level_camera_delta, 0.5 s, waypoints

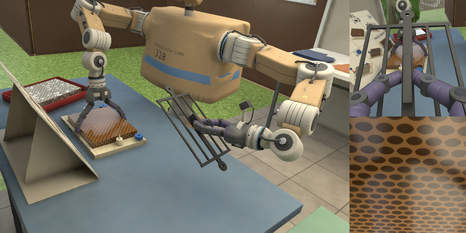R -215 545 948, 14 97 -18, 79 0 62, 126, tips 0 -93 134, 0 91 135. L 105 378 718, -79 15 60, 62 11 78, 5, tips 0 11 145, 0 -11 146. Base. Camera 570, 4 45 89, 100 -9 0

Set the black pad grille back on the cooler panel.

R500485500500500500500t500491493i500511494 L500500500500500500495t500473485i500540472 B500500500
